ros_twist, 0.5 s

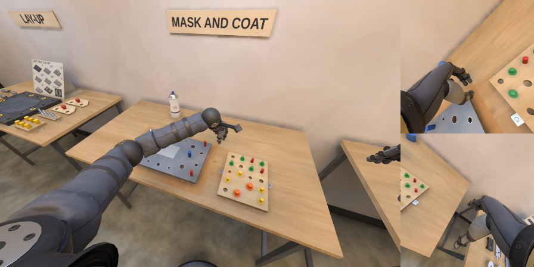R 460 -371 278, 0 0 -100, 100 0 0, 96, tips 15 -12 123, 21 106 124, 4 106 125, -13 107 122, -28 104 102. L 645 81 106, 0 -1 -100, -98 20 0, 19, tips 15 -30 124, 24 -64 125, 7 -64 126, -10 -40 66, -21 -39 60. Base. Head 18 41. Camera 130 25 594, 72 23 -66, 31 -95 0

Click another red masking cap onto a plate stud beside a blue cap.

right_twist: {linear: {x: 0.000, y: 0.000, z: 0.000}, angular: {x: 0.00, y: 0.00, z: 0.00}}
right_gripper: {position: 0.096}
right_thumb: {thumb_x: 0.000, thumb_y: 0.000, thumb_z: 0.000}
right_index: {index_x: 0.000, index_y: 0.000, index_z: 0.000}
right_middle: {middle_x: 0.000, middle_y: 0.000, middle_z: 0.000}
right_ring: {ring_x: 0.000, ring_y: 0.000, ring_z: 0.000}
right_little: {little_x: 0.000, little_y: 0.000, little_z: 0.000}
left_twist: {linear: {x: -0.074, y: -0.219, z: -0.001}, angular: {x: 0.01, y: 0.00, z: -0.48}}
left_gripper: {position: 0.019}
left_thumb: {thumb_x: 0.000, thumb_y: 0.000, thumb_z: 0.000}
left_index: {index_x: 0.000, index_y: 0.000, index_z: 0.000}
left_middle: {middle_x: 0.000, middle_y: 0.000, middle_z: 0.000}
left_ring: {ring_x: 0.000, ring_y: 0.000, ring_z: 0.000}
left_little: {little_x: 0.000, little_y: 0.000, little_z: 0.000}
cmd_vel: {linear: {x: 0.000, y: 0.000}, angular: {z: 0.000}}
head: {pan: 0.00, tilt: 0.00}
